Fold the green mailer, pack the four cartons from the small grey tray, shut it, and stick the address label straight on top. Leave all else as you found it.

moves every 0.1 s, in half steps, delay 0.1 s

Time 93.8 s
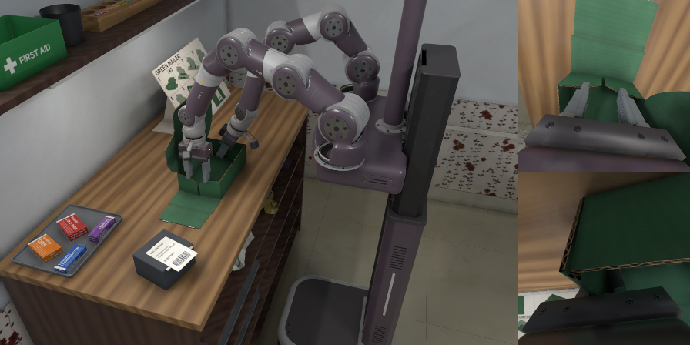C535 R462725597457587522466507406016e515612583 L449712541499600500405499532051e485599521

R497522501504500505510
R497522501504500505507
hold
hold
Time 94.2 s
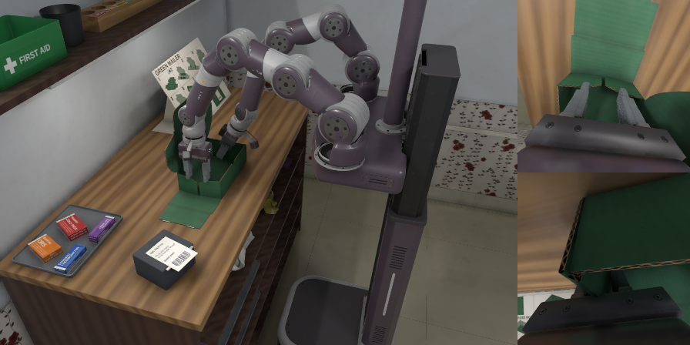C535 R462725597457587522466506406023e515612583 L449712541499600500405499532051e485599521

hold
hold
hold
hold
R497514501504502505494 L502484474499486497460
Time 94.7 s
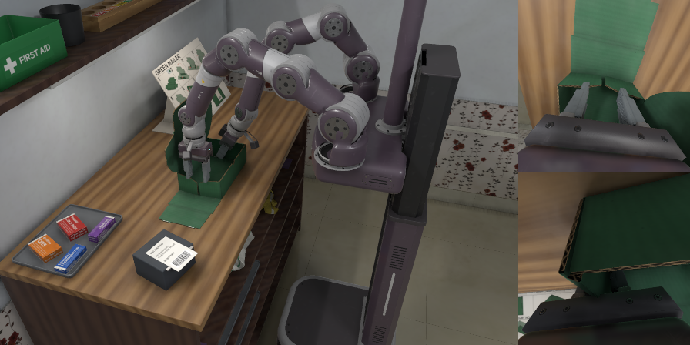C535 R462725597457587522466506406024e515612583 L449712541499600500405499532051e485599521

R497508501 L502462449499468497460
R497506501 L487468423500446500460
L475492410500430500488
L469512413498422499500
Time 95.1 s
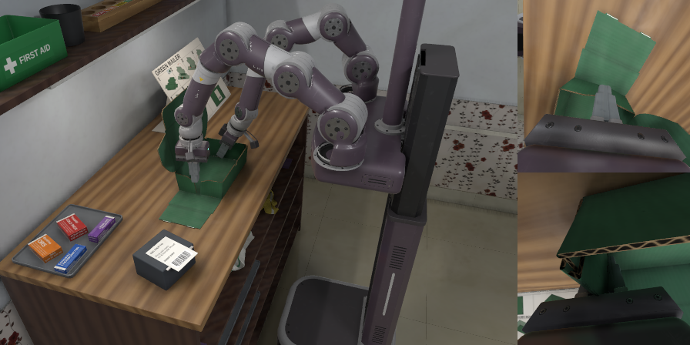C535 R462725597456587522466507406018e515611583 L448707529500600500400500504000e486593515

L467520426498420499500
L467524435500420500500
L465526438500420500500
L464530440497420501500
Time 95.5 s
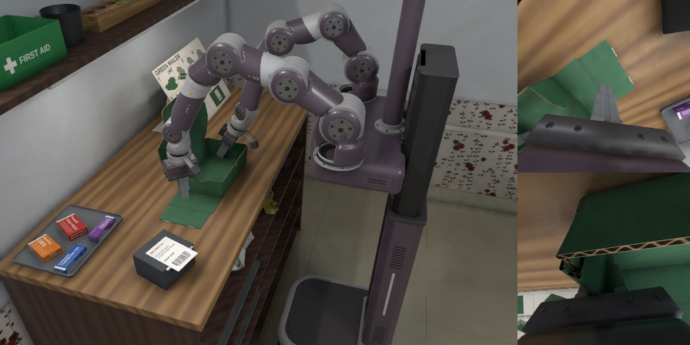C535 R462725597456587522466507406018e515611583 L441711514500600501414501449000e480597505

L465534443497420501500
L464554449499422502500
L462570457499428502500
L475552475499454502500
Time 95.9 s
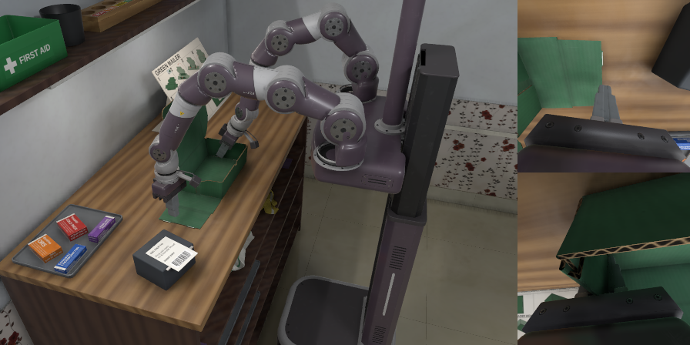C535 R462725597456587522466507406018e516612583 L433721503501600500456500410000e475606498

L490520490499482502500
hold
hold
hold
